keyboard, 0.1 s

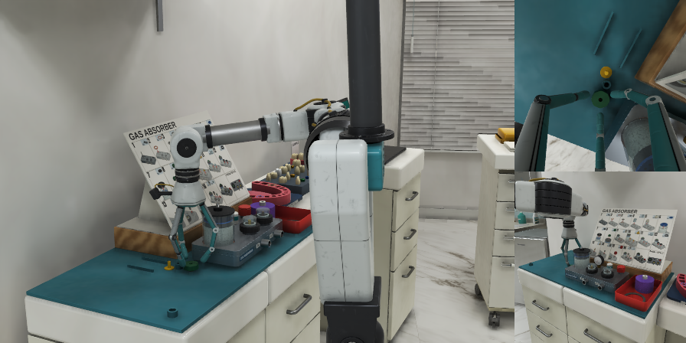R -172 623 1606, 0 100 0, 51 0 86, 48, tips 0 -30 199, 26 15 200, -26 15 199. Base. Camera 665, 0 24 97, 100 1 0

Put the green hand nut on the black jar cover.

> f4 x10 thumb 0 1 0 index -1 -1 0 middle 1 -1 0
